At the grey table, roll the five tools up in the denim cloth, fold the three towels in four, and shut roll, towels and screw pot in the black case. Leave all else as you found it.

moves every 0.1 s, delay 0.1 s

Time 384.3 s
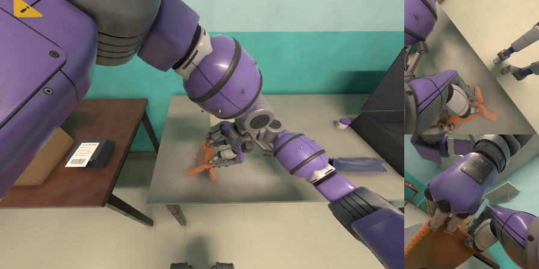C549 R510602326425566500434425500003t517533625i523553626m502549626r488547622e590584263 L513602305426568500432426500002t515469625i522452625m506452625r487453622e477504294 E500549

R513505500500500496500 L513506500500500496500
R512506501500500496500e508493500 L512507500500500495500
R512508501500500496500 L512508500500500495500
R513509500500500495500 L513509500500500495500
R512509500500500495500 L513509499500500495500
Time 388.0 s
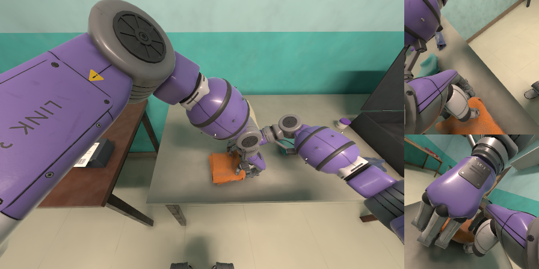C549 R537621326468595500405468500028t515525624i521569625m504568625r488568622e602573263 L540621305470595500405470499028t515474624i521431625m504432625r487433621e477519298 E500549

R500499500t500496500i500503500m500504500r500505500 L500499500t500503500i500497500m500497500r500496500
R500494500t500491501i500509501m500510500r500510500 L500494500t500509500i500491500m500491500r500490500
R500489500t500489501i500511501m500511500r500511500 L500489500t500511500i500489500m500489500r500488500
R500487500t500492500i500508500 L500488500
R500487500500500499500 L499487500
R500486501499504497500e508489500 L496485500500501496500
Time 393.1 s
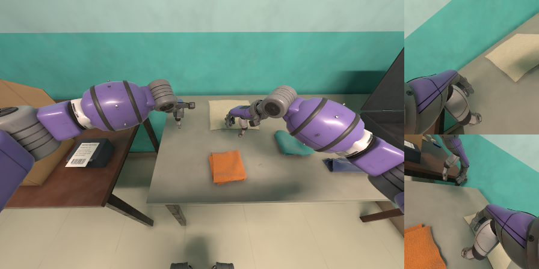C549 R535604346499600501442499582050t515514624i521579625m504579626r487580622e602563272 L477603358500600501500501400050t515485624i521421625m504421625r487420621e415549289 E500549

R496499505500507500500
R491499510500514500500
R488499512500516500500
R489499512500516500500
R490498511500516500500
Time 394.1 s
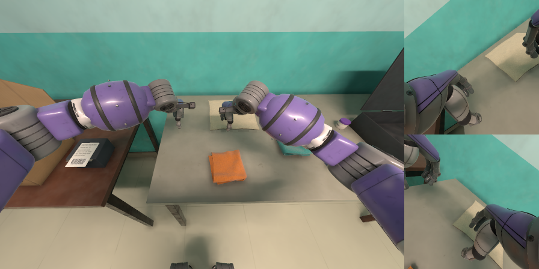C549 R526603356500600500485499599050t515514624i521579625m504579626r487580622e587567282 L477603358500600501501501400050t515485624i521421625m504421625r487420621e415548289 E500549

R494499506500509500500
R498499502
hold
hold
hold
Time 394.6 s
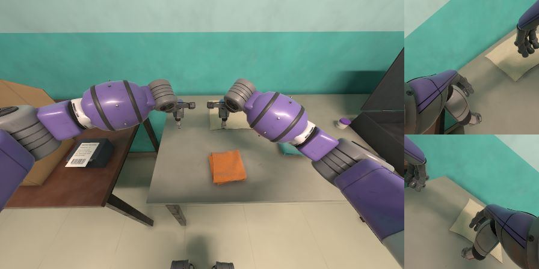C549 R524602358500600501499499600050t515514624i521579625m504579626r487580622e581568285 L477602358500600501501501400050t515485624i521421625m504421625r487420621e415548289 E500549

B503497500
B508492500
R501501501500501500500 B513485500
B518480500
B523475500
B527471500
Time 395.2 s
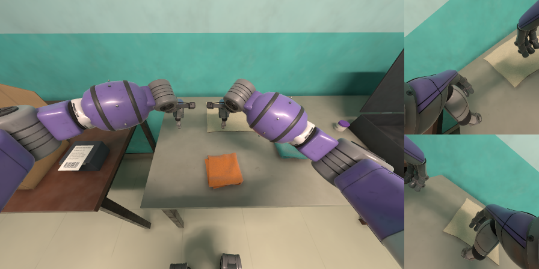C549 R524603358500600501500499600050t515514624i521579625m504579626r487580622e581568285 L477602358500600501500501400050t515485624i521421625m504421625r487420621e415548290 E500549

B529468500
B531466500
B531466500
B532465500
B531466500
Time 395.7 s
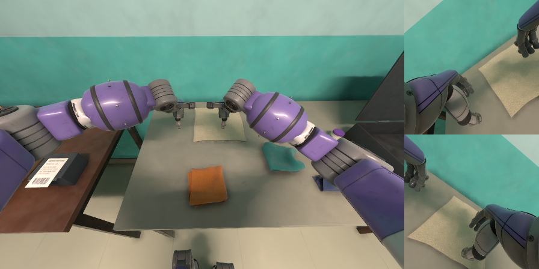C549 R524602358500600501500499600050t515514624i521579625m504579626r487580622e581568285 L477602358500600501501501400050t515485624i521421625m504421625r487420621e415548290 E500549

B529468500
B525472500
B522476500
B518480500
B513486500
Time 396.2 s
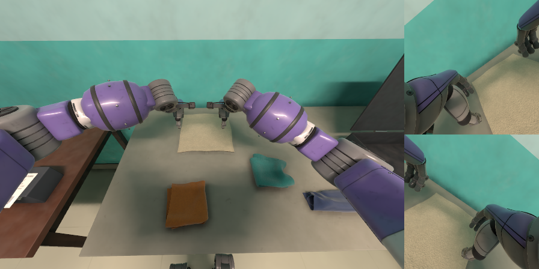C549 R524603358500600501500499600050t515514624i521579625m504579626r487580622e580568285 L477603358500600501501501400050t515485624i521421625m504421625r487420621e414548289 E500549

B508492500
hold
hold
hold
hold
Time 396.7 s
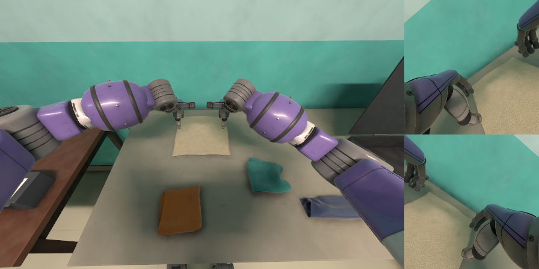C549 R524603358500600501500499600050t515514624i521579625m504579626r487580622e581568285 L477603358500600501501501400050t515485624i521421625m504421625r487420621e415548289 E500549

hold
R501516505 L501516505
R501530509 L502530508
R502534509 L503534509
R502530508 L502530509
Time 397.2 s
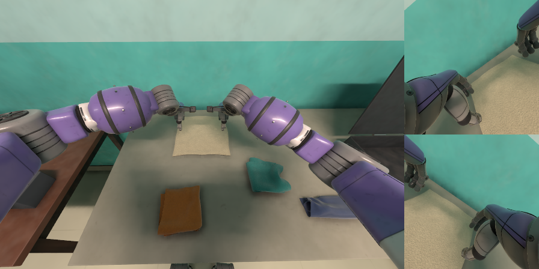C549 R524609360500600501500499600050t515514624i521579625m504579626r487580622e579570284 L477609360500600501501501400050t515485624i521421625m504421625r487420621e417552290 E500549

R501527506 L501526506
R501523505 L501523504e508508501
R501517504 L501518503
R500514502 L500513502
R500511500 L500511501
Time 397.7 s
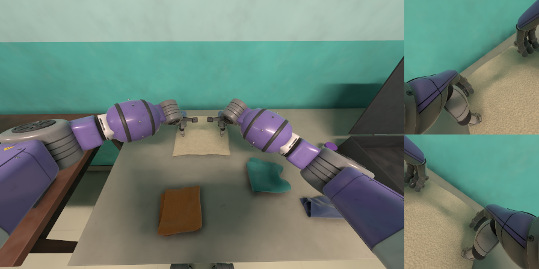C549 R525623364500600501500499600050t515514624i521579625m504579626r487580622e576574283 L478623363500600501500501400050t515485624i521421625m504421625r487420621e422557290 E500549

R500508500 L500509500
R500506500 L500506500
R500504500 L500504500
R500503500
hold
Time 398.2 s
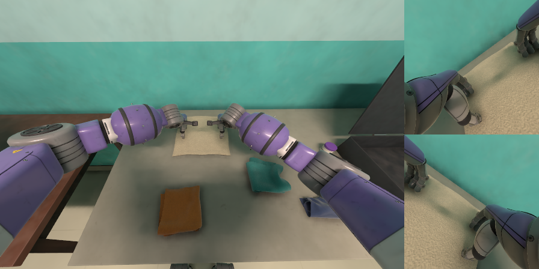C549 R525626364500600501500499600050t515514624i521579625m504579625r487580622e575576282 L478627364500600501500502400050t515486624i521421625m504421625r487420621e423560290 E500549

Rt500501500m500501500
hold
Rt500504500i500497500m500497500r500497500 Lt500496500i500502500m500502500r500503500
Rt500506500i500495500m500495500r500495500 Lt500494500i500505500m500505500r500505500
Rr500495500
Ri500495500m500495500r500495500 Lt500495500i500505500m500505500r500505500
Rt500504500i500495500m500495500r500495500 Lt500496500i500504500m500504500r500505500
Rt500504500i500495500r500495500 Lt500496500i500504500m500504500r500505500
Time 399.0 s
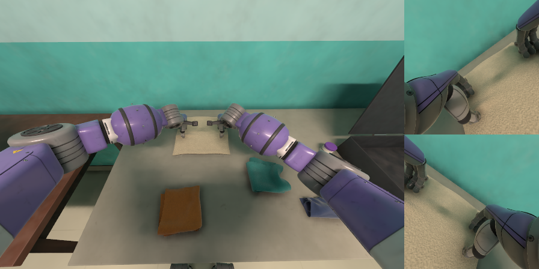C549 R525626364500600501500499600041t515518624i521575625m504574625r488574622e575576282 L478627364500600502500502400040t515481624i521426625m504426625r487425621e423560290 E500549

Rt500504500i500495500m500495500r500495500 Lt500496500i500504500m500504500r500504500
Rt500504500i500495500m500496500r500495500 Lt500496500i500504500m500504500r500504500
Rt500505500i500495500m500496500r500495500 Lt500496500i500504500m500504500r500504500
Ri500495500m500496500r500495500 Lt501495500i500504500m500504500r500504500
Rt500505500i500495500m500496500r500495500 Lt501495500i500504500m500504500r500504500
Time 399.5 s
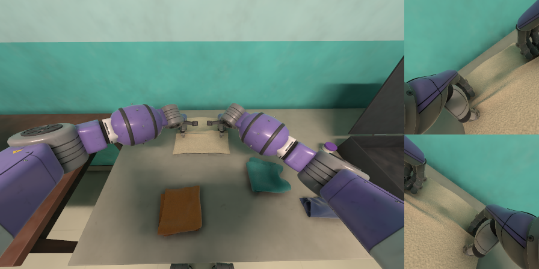C549 R525626364500600501500499600030t515522624i521567625m504567625r488566622e575576282 L478627364500600502500502400030t514477624i521431625m504432625r487432621e423560290 E500549

Rt500505500i500495500m500496500r500495500 Lt500495500i500505500m500504500r500504500
Rt500506500i500494500m500496500r500495500 Lt500495500i500505500m500504500r500504500
Rt501506500i500494500m500496501r500495500 Lt500495500i500505500m500504500r500504500
Rt501506500i500494500m500496501r500495500 Lt500495500i500505500m500504500r500504500
Rt500506500i500494500m500495500r500494500 Lt500494500i500505500m500504500r500504500
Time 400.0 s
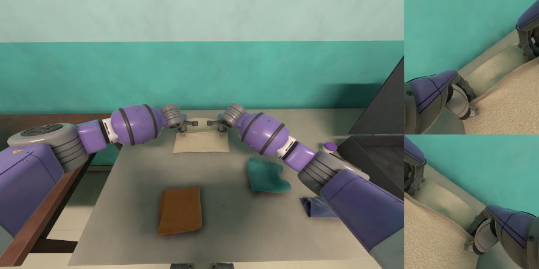C549 R524626364500600501500499600017t515528625i521560626m504561625r488558622e575576282 L478626364500600502500502400018t515471625i521438625m504438625r487439621e423560290 E500549

Rt500506500i500493500m500494500r500494500 Lt500494500i500505500m500504500r500505500
Rt500506499i500492499m500494499r500494500 Lt500494500i500506500m500504501r500505500
Rt500506500i500491498m500494500r500494500 Lt500494499i500506499m500505500r500505500
Rt500507500m500494500 Lt500493499i500507499m500505500r500505500
Rt500502500i500496499m500494500 Lt500497499i500508499m500506499r500505500
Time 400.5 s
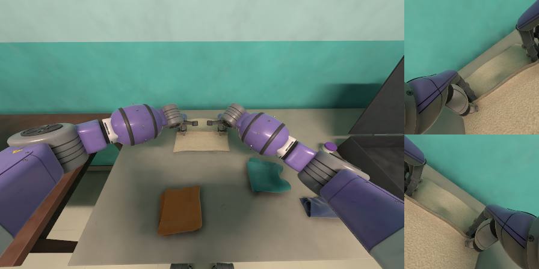C549 R524626364500600502500498600005t515534625i521554627m504554626r487549622e575576282 L478626364500600502500502400007t515465625i521444626m504443626r487446621e423560290 E500549

Rt500505499i500495499m500497499 Li500503499m500506499r500505500
Rt501517495i499488496m500494497 Li500502499m500507499r500504500
Rt503528490i498483493m501492495 Lm500506499
Rt504534485i497479490m501490494 Lt501490498i500506498m500502499
Lt502479493i499513495m501504497
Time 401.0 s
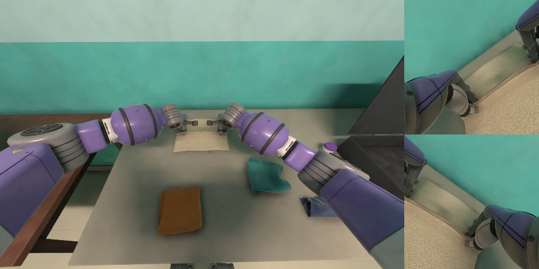C549 R524626364500600501500499600001t515535625i523551626m504551626r487547622e575576282 L478626364500600502500502400004t515468626i521448626m504449626r487452622e423560290 E500549

Ri495481491 Lt503469488i498518492m501507495
Ri497480491m501490495 Lt504466485i497520491m501509495
hold
hold
R502501500 L499499500
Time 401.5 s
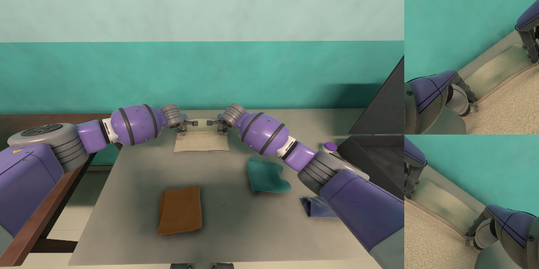C549 R524626364500600502500498600000t514536625i521551626m503551626r487547622e575576282 L478626364500600502500502400002t515465625i521448626m504449625r487452622e423560290 E500549

R502497499 L499496500
R502493500 L499492500
R502489500e505493503 L499488500
R501487500 L499487501
R501486500 L499487501
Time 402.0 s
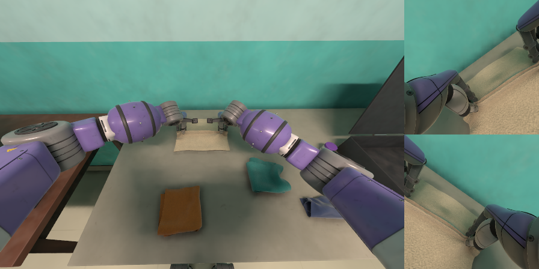C549 R525622364500600501500499600000t514536625i521552626m503551626r487547622e576574283 L478622363500600501501501400002t515465625i521448626m504449625r487452622e422558290 E500549

R501485500500500500500 L499486500
R501483500501500500500 L499483500501500500500
R501481500502500500500 L499481500502500500500e495489501
R501479501503500500500 L499479500502500500500
R501478501 L500478500502500500500
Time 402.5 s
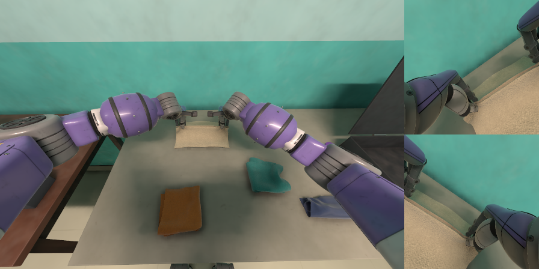C549 R524613364499600504500496600000t514536625i521552626m503551626r487547622e578572284 L478613364500600504501504400002t515465625i521448626m504449625r487452622e420554290 E500549

R501479500502500499500 L500478501503500501500
R500478501503500499500 L499478501504500501500
R500479501504500500500 L499480501504500500500
R501480502506500500500 L499481502505500500500
R501482503507500500500 L499482503507500500500
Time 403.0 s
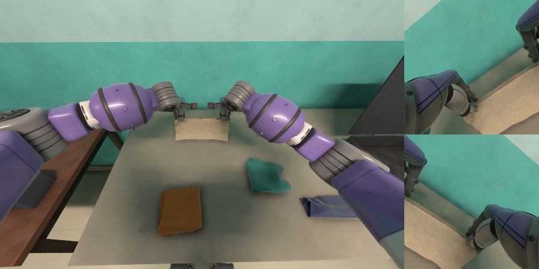C549 R524602365500600510500490600000t514536625i521552626m503551626r487547622e580569285 L478602364500599510500510401001t515465625i522448626m504449625r487452622e417550290 E500549

R501483504508500500500 L499482504508500500500
R501484504507500500500t505532486 L499484504507500500500e496493500
R500490503504500500500 L500490503
hold
hold
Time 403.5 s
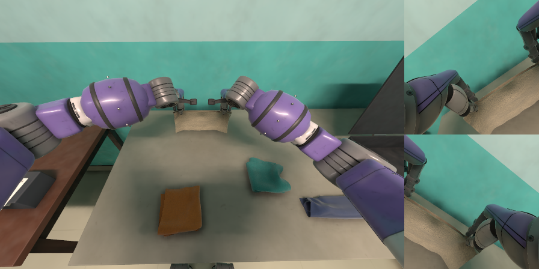C549 R524594367500598521500479598000t514537625i521552626m503551626r487547622e582568285 L478594366500598521500521402001t515465625i522448626m504449625r487452622e415547290 E500549

hold
hold
hold
R501509495503500500500e506504495 L499509495503500500500
R501516490506500500500 L499516490506500500500
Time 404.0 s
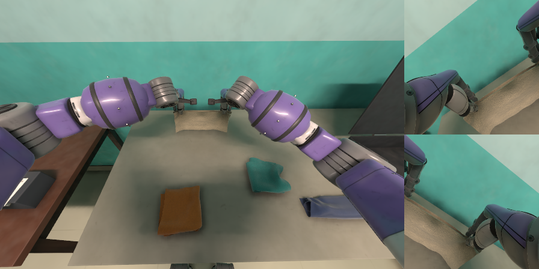C549 R524594367500598521500479598000t514537625i521552626m503551626r487547622e581568284 L478594366500598521500521402001t515465625i522448626m504449625r487452622e415547290 E500549

R501516486506500500500 L500516486506500500500
R500510484506500500500 L500510485506500500500
R500507482505500500500 L499507482505500500500
R501505480504500500500 L499506480504500500500
R501505478503500500500 L500505478504500500500
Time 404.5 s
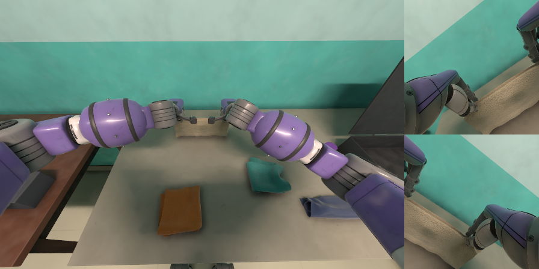C549 R524600359499595532500468595000t514537625i521552626m503551626r487547622e586573278 L478600358500595531500531405001t515464625i522448626m504449626r487452622e411553286 E500549

R501505478503500499500i497479490 L500504478504500501500e493504493
R500504479504500499500 L499504479503500501500
R501505480503500500500 L500505481503500500500
R500507481502500500500e508504489 L500508481502500500500
R500508483502500500500 L500508483502500500500
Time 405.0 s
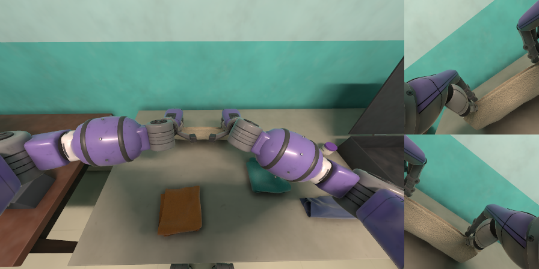C549 R525602347500593537500463593000t514537625i523552626m503551626r487547622e591577271 L478602347500593538500538407001t515464625i522447626m504449626r487452622e407557281 E500549

R500510484502500500500 L500509484
R500511485 L499510484501500500500
R500510485501500500500 L499511485502500500500
R501511485502500500500 L500512486
R501512487 L500512486501500501500e500506496
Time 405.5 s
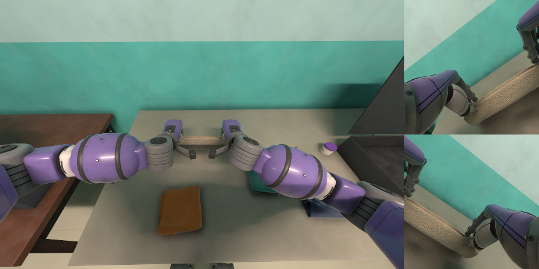C549 R525607339500591540500460591000t514537625i523552626m503551626r487547622e593580265 L478608339500591541500541409001t515464625i522447626m504449626r487452622e405561277 E500549

R501512487502500499500 L500511487502499501500e500505497
R500511488 L500511489
R500512489 L500512489500500500500
R500512490 L499512490
R500512490 L499512490
